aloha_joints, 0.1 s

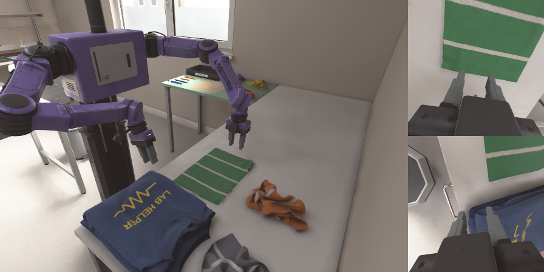R joints 75 42 74 126 -107 -91 28, 395 -95 878, 32 1 -95, 95 3 32, 39. L joints 90 30 62 66 -56 -77 -33, 604 222 872, 0 0 -100, -100 -3 0, 41. Torso joints 818. Base. Camera 1010 -548 1416, -52 69 -50, 79 61 0
[1.566, 0.518, 1.088, 1.150, -0.985, -1.336, -0.578, 0.44, 1.310, 0.735, 1.297, 2.202, -1.865, -1.585, 0.488, 0.41, 0.818, 0.000, 0.000, 0.000]

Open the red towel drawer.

[1.567, 0.518, 1.088, 1.151, -0.986, -1.336, -0.577, 0.44, 1.232, 0.783, 1.179, 2.354, -2.119, -1.659, 0.684, 0.41, 0.818, 0.000, 0.000, 0.000]
